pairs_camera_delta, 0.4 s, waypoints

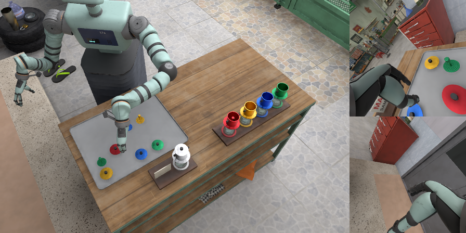R -803 -100 1486, 0 57 82, -44 74 -51, 81, tips 13 -10 103, 18 89 104, 3 90 105. L -233 138 1240, 0 56 83, -6 -82 56, 16, tips 12 -19 105, 13 -60 106, 6 -36 63. Base. Camera 1961, 0 -57 -82

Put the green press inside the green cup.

R: position x=+0 y=+0 z=+0 rotation rx=-0.1 ry=+0.0 rz=+0.0 | L: position x=-111 y=+39 z=+3 rotation rx=-0.3 ry=+6.0 rz=+9.1 thumb thumb_x=+0 thumb_y=+0 thumb_z=+0 index index_x=+0 index_y=+0 index_z=+0 middle middle_x=+0 middle_y=+0 middle_z=+0 | base forward=+0 left=+0 turn_left=+0.0
